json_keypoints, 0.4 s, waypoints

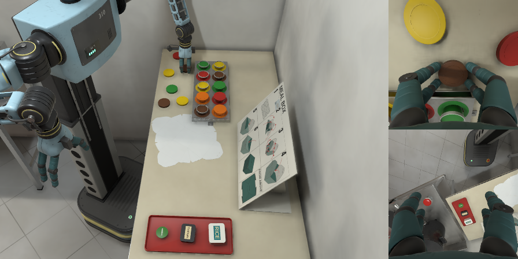R 268 -393 373, 0 0 -100, 0 100 0, 112, tips 19 -66 131, 19 66 131, -19 66 131, -19 -66 131. L 180 502 15, 0 0 -100, -39 92 0, 44, tips 19 30 131, 19 -30 131, -19 -32 132, -19 31 131. Base. Camera 814 -712 1134, -28 58 -76, 90 44 0
{"right": {"points": [268.3, -392.7, 492.9, 268.3, -458.7, 372.9, 268.2, -327.0, 372.8], "thumb": [18.6, -65.9, 131.1], "index": [18.6, 65.7, 131.2], "middle": [-18.6, 65.7, 131.2], "ring": [-18.6, -65.7, 131.2]}, "left": {"points": [179.9, 502.0, 135.0, 167.5, 531.1, 15.0, 192.7, 472.5, 15.1], "thumb": [19.0, 29.9, 131.4], "index": [18.6, -30.0, 131.3], "middle": [-18.6, -32.3, 131.7], "ring": [-18.6, 30.5, 131.4]}, "base": [0.0, 0.0, 0.000]}

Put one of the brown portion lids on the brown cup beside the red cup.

{"right": {"points": [268.6, -392.3, 493.0, 268.5, -458.4, 373.1, 268.5, -326.7, 372.9]}, "left": {"points": [180.3, 502.3, 134.4, 171.3, 523.4, 14.3, 189.5, 480.8, 14.4], "thumb": [19.0, 23.8, 129.5], "index": [18.6, -21.8, 129.4], "middle": [-18.6, -23.4, 129.8], "ring": [-18.6, 22.1, 129.4]}, "base": [-0.1, 0.0, 0.000]}
